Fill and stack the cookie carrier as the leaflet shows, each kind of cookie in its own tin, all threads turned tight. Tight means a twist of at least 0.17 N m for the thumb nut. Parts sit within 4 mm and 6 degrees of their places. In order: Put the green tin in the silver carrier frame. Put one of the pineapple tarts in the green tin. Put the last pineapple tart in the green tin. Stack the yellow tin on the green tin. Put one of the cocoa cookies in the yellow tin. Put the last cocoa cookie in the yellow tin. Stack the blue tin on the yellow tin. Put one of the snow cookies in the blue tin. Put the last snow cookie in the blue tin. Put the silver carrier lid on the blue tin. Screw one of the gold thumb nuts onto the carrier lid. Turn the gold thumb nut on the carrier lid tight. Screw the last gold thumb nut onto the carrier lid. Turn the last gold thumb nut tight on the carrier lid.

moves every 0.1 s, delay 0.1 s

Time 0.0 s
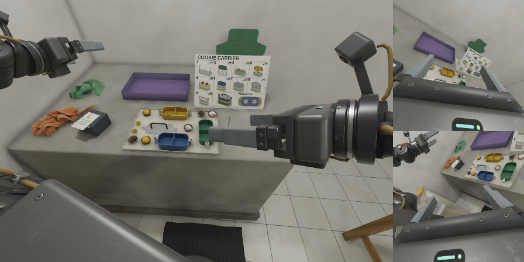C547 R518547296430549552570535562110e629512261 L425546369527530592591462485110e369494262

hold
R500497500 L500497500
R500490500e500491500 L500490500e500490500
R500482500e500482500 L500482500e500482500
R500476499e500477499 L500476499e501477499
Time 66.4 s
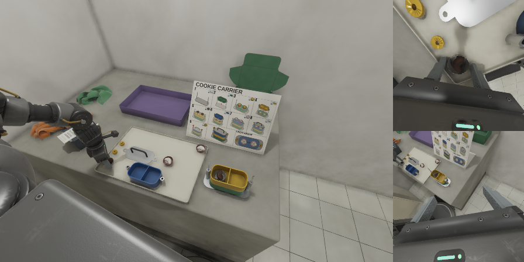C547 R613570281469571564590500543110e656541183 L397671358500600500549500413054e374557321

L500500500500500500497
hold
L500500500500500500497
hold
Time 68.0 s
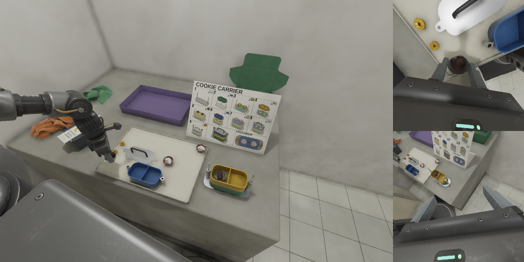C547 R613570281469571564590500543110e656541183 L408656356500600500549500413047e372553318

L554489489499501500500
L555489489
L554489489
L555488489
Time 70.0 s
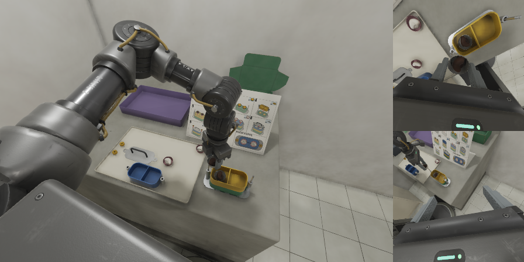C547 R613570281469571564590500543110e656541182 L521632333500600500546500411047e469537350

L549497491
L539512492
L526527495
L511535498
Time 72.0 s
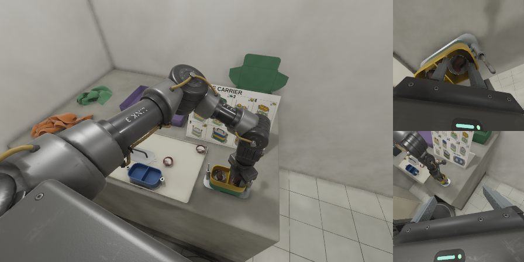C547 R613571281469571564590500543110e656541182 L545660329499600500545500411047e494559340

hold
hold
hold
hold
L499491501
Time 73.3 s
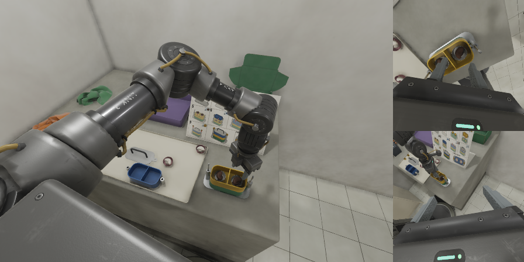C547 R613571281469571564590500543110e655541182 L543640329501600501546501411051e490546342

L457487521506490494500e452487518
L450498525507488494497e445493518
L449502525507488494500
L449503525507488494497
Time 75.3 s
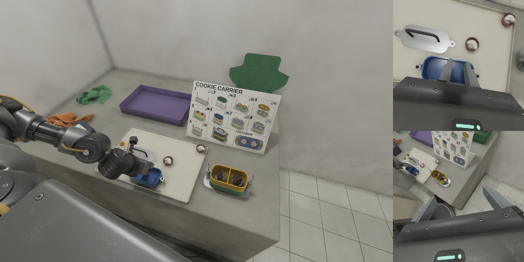C547 R613570281469571564590500543110e656541183 L450654343519583552594501465027e377564322

L493505495
hold
hold
hold
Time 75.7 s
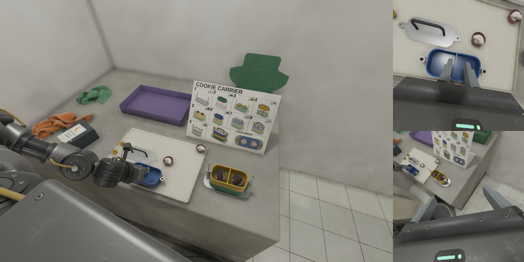C547 R613570281469571564590500543110e656541183 L447657341519582554594500467027e372567316

hold
L500501500
L498506501e503500503
L497513503e505504504
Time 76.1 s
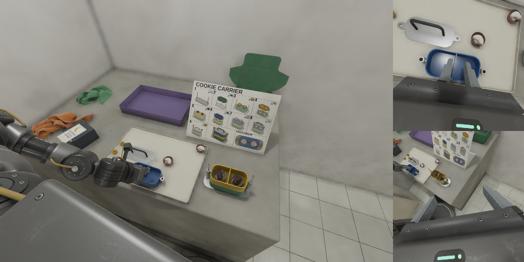C547 R613570281469571564590500543110e656541183 L447657341520582554594500466027e373568316

L497518504
L497522502
L498521501
L499519500
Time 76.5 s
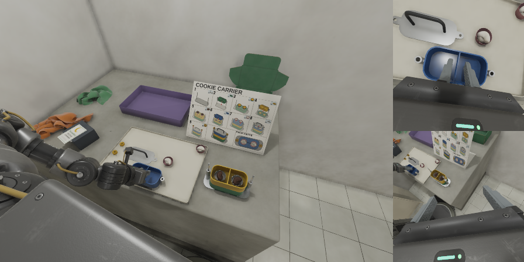C547 R613570281469571564590500543110e656541182 L446666342520582554594500466027e375571317

L500512500
hold
hold
L500500499500499500473
hold
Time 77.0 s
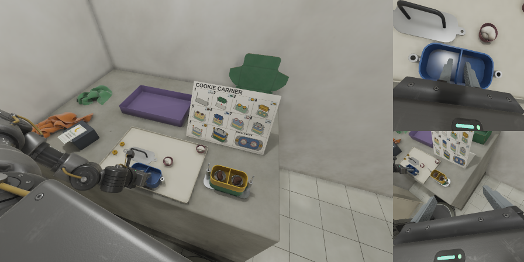C547 R613570281469571564590500543110e656541182 L445670342520582554594500466027e377575318

hold
hold
hold
hold
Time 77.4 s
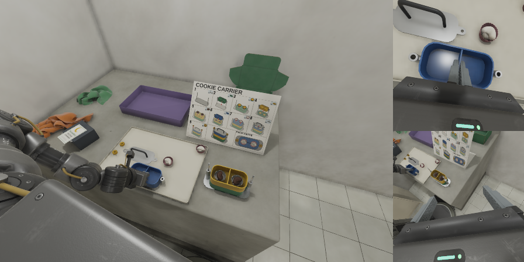C547 R613570281469571564590500543110e656541182 L445670342519582554594500467003e377575318

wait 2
L500486500
L501471500
L505456502500501500500
L513451503499502500500
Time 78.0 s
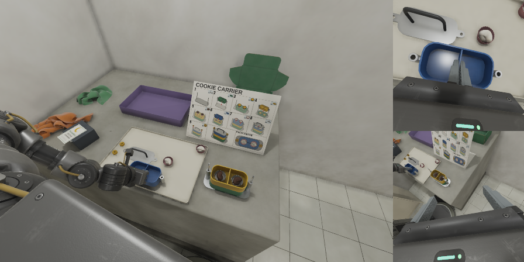C547 R613570281469571564590500543110e656541182 L446664342519582554594500467003e375571317

L528458507499504500500
L540470512500505501500e542484549
L549477517500506501500e564481562
L551479520500507501500e573474559
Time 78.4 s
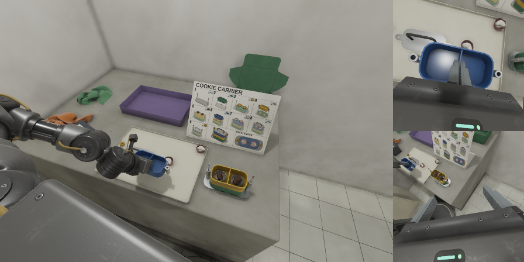C546 R613570281470571564590500543110e656541183 L456647345523582553592499462003e380563326

L552480518500507501500e574471548
L551480517501506501500e570470538
L552480515501506501500
L551481515500507500500
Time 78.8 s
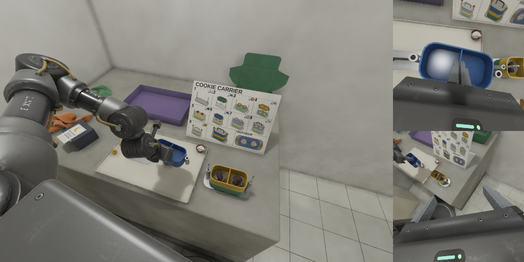C547 R613570281469571564590500543110e656541182 L477639352527582551588500453003e408551345

L544483513500506500500
L534487510500505500500
L519492505
hold
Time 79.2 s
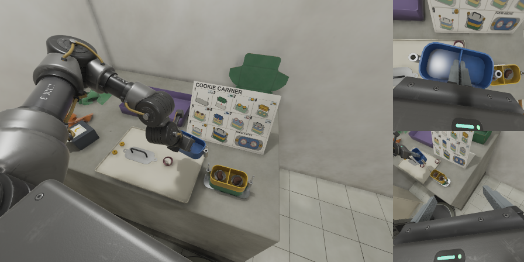C547 R613570281469571564590500543110e656541182 L496632357531582548584500446003e425544351

L500499500
hold
hold
L509500494500498500500
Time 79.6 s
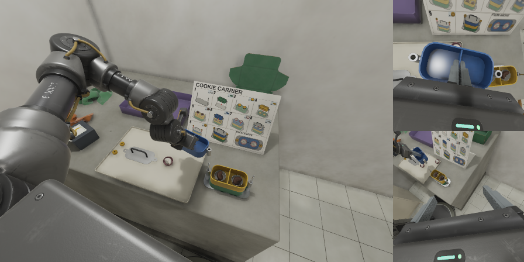C547 R613570281469571564590500543110e656541182 L497632358531582548584500445003e427544351

L518500488500497500500
L528501482500495500500
L534501479500494500500e580486500
L537501477501493500500e589488493
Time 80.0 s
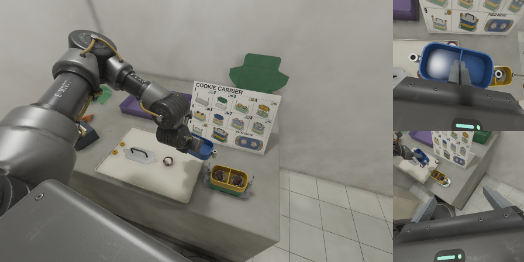C547 R613570281470571564590500543110e656541182 L504632354530582549586500449003e441542353

L537500477501493501500e585488485
L536501476500493500500e581486477
L536501476500493500500e575483471
L535501477500493500500e568485466
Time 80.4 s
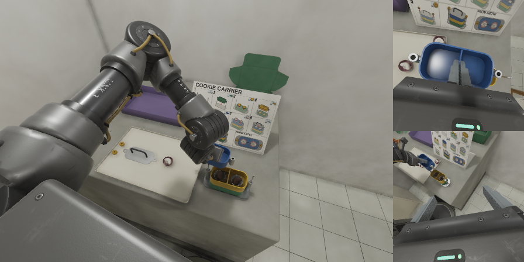C547 R613570281469571564590500543110e656541182 L519633344525582552590500457003e476537347

L534501477500493500500e559490465
L530500480500494500500e543494471
L523501485500496500500
L512503492500498500500
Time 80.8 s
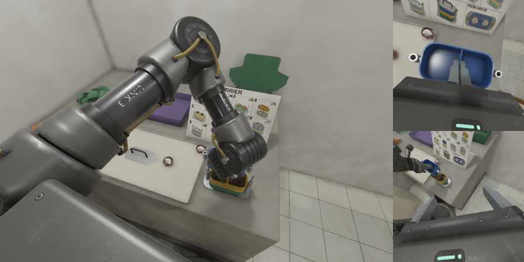C547 R613570281469571564590500543110e655541183 L533633335519582555594500466003e500533334

L503505497
L499507500
L499506500
L500505500
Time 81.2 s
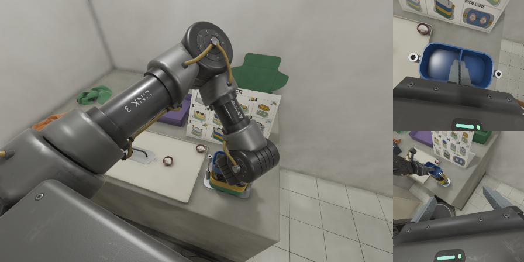C547 R613570281469571564590500543110e656541182 L537635333518582555595500468003e505534331

L500505500
L500508500
L499509500
L499506500
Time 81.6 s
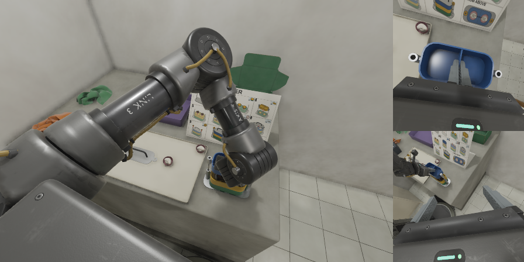C547 R613570281469571564590500543110e656541183 L536638333518582555595500468003e505537332

L500502500
hold
hold
hold
L499501500
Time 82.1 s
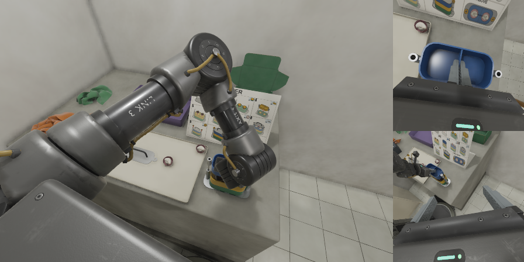C547 R613570281469571564590500543110e656541183 L537639333518582555595500468003e505539332

L499503500
L500505500
L500506499
hold
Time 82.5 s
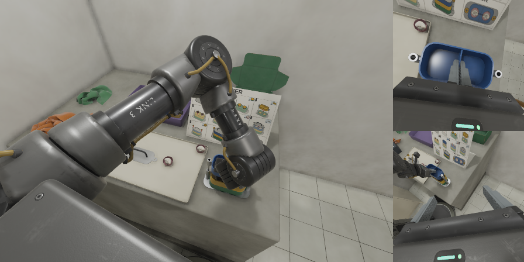C547 R613570281469571564590500543110e656541182 L537641333518582555595500468003e505540332

hold
hold
L500511500
L500522500
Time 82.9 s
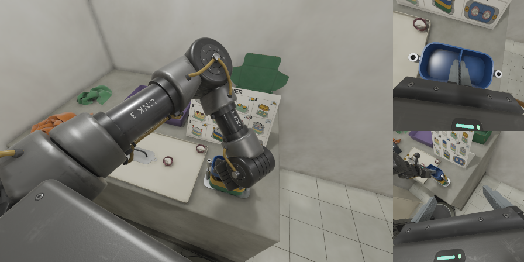C547 R613570281469571564590500543110e656541183 L536642333518582555595500468003e505541332

L499522500
L499515500500500500520
L500507500
L500502500
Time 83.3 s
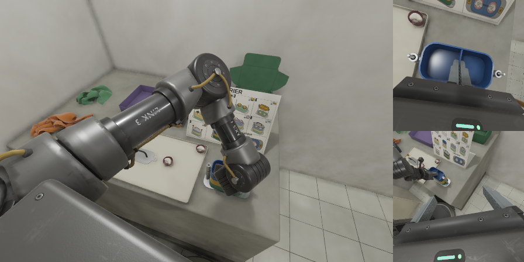C547 R613570281469571564590500543110e656541182 L536650333518582555595501468003e506548332

hold
hold
hold
hold
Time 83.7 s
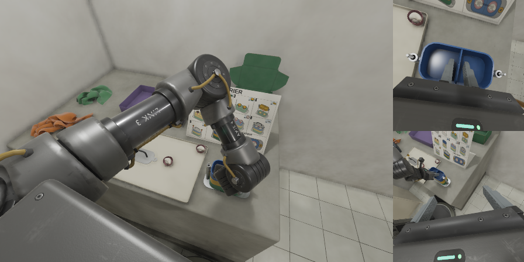C547 R613570281469571564590500543110e656541182 L536650333518582555595500468023e506549332

hold
L499488499
L499476500e500477499
L499469502499498500500e496470501
L496471506497496499500e488471506
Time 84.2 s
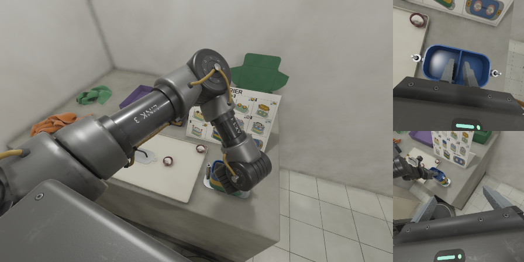C547 R613570281469571564590500543110e656541182 L536646333518582555595500468023e506544332

L485484522491487499500
L474497538484479498536
L469505546481474497500
L468507547480473497500
